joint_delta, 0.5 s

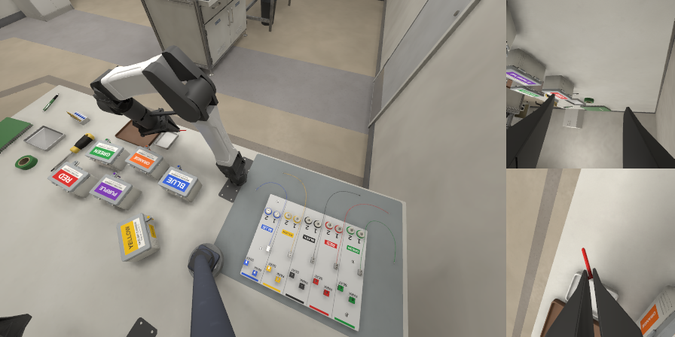R joints 8 12 98 73 108 -28, 344 -332 109, -1 -31 -95, -60 76 -25, 7. L joints -1 -48 125 61 73 -21, 240 268 185, 64 -28 -72, 43 90 3, 75. Camera -130 -58 627, 22 -43 -88, -89 -46 0

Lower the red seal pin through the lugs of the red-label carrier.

R528503388448457573493
